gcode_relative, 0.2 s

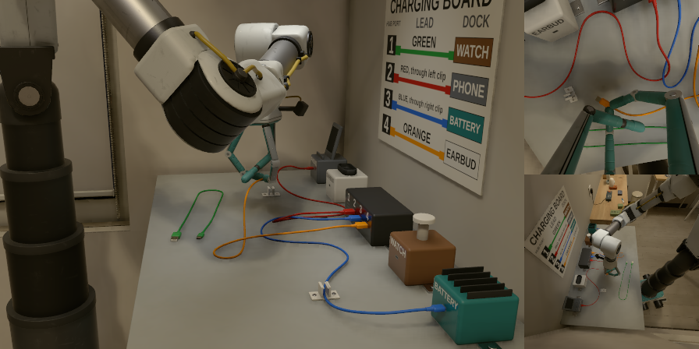R 419 -84 44, 7 5 -100, -91 -41 -8, 31, tips 0 53 155, 8 -1 167, -4 -2 168. Base. Camera -8 -1018 362, 40 88 -27, 91 -41 0

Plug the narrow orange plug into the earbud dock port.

G91 G1 X23.9 Y15.8 Z-5.7 A-0.3 B0.3 C-14.8 S33.4
